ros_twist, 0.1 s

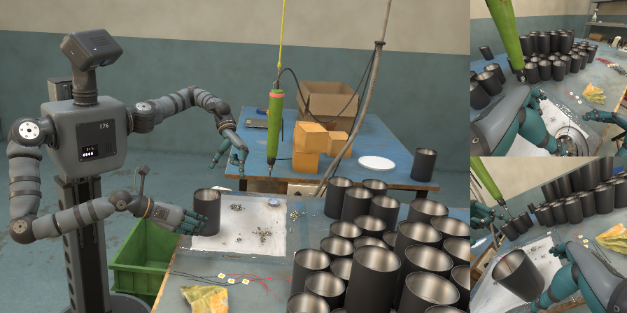R 381 165 100, -25 81 -53, 95 30 0, 96, tips 15 -13 123, 21 106 124, 4 107 125, -13 107 121, -28 103 103. L 384 312 218, 19 -53 -82, -94 -34 0, 69, tips 15 12 123, 15 -101 125, 6 -43 74, -10 -40 66, -21 -39 60. Camera 1306 -467 739, -70 61 -37, 65 76 4

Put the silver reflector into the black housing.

right_twist: {linear: {x: 0.012, y: -0.024, z: 0.013}, angular: {x: 0.00, y: 0.00, z: 0.00}}
right_gripper: {position: 0.096}
right_thumb: {thumb_x: 0.000, thumb_y: 0.000, thumb_z: 0.000}
right_index: {index_x: 0.000, index_y: 0.000, index_z: 0.000}
right_middle: {middle_x: 0.000, middle_y: 0.000, middle_z: 0.000}
right_ring: {ring_x: 0.000, ring_y: 0.000, ring_z: 0.000}
right_little: {little_x: 0.000, little_y: 0.000, little_z: 0.000}
left_twist: {linear: {x: 0.009, y: 0.023, z: 0.007}, angular: {x: 0.00, y: 0.00, z: 0.00}}
left_gripper: {position: 0.069}
left_thumb: {thumb_x: 0.000, thumb_y: 0.000, thumb_z: 0.000}
left_index: {index_x: 0.000, index_y: 0.000, index_z: 0.000}
left_middle: {middle_x: 0.000, middle_y: 0.000, middle_z: 0.000}
left_ring: {ring_x: 0.000, ring_y: 0.000, ring_z: 0.000}
left_little: {little_x: 0.000, little_y: 0.000, little_z: 0.000}
